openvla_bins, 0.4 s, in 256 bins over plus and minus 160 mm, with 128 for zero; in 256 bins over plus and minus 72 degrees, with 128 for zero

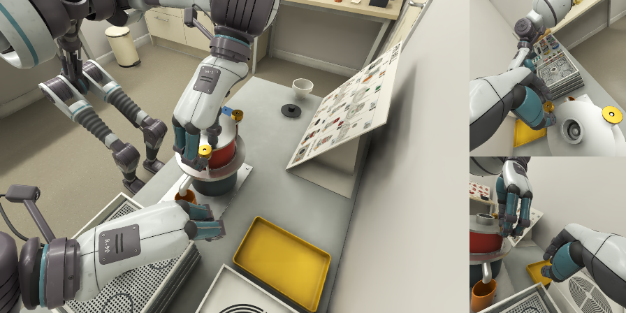R -64 123 364, 36 30 88, 89 -39 -23, 15, tips 21 40 153, 30 76 154, 6 75 154. L -59 -18 429, 0 63 78, 44 -70 57, 37, tips 21 -29 153, 34 -86 155, 9 -86 154. Base. Camera 540, 1 -63 -77

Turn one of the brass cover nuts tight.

128 128 128 128 128 128 32 128 128 128 128 128 128 128 128 128 127 128 128 128 91 83 78 128 128 128 128 128 128 128 128 128 128 128 128
